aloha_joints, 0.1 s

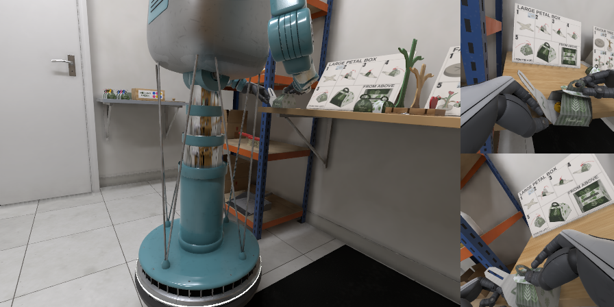R joints -2 19 -30 103 63 -15 26, 403 -4 850, 12 95 -29, 99 -12 0, 2, tips 16 35 124, 16 60 125, 6 44 75. L joints 7 47 -49 112 -1 -18 100, 376 97 805, 8 -78 -62, -100 -10 -1, 0, tips 15 -36 124, 16 -58 125, 7 -43 73. Torso joints 329. Base. Camera -378 -714 785, 56 80 -21, 83 -56 5
[0.119, 0.813, -0.860, 1.955, -0.025, -0.312, 1.740, 0.00, 0.015, -0.036, 0.124, 0.016, -0.058, 0.125, 0.007, -0.043, 0.073, -0.042, 0.328, -0.525, 1.802, 1.104, -0.267, 0.459, 0.02, 0.016, 0.035, 0.124, 0.016, 0.060, 0.125, 0.006, 0.044, 0.075, 0.329, 0.000, 0.000, 0.000]

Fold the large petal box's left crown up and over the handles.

[0.447, 0.937, -1.152, 1.905, 0.211, -0.186, 1.674, 0.03, 0.015, -0.034, 0.124, 0.016, -0.060, 0.125, 0.007, -0.043, 0.074, -0.040, 0.331, -0.530, 1.794, 1.106, -0.265, 0.452, 0.03, 0.006, 0.034, 0.123, 0.015, 0.060, 0.125, 0.006, 0.044, 0.074, 0.329, 0.000, 0.000, 0.000]
